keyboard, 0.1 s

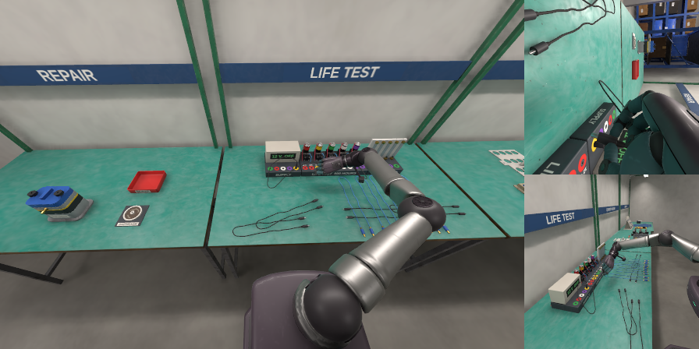R 298 671 642, -36 71 60, -88 -5 -46, 1, tips 18 36 106, 18 58 107, 7 45 62, -10 43 56, -22 42 51. Base. Camera 785, 0 74 67, 100 0 0

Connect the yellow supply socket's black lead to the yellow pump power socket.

> d5 f2 w9 i2 e3 j1 x1 thumb 0 3 -2 index 0 -1 -2
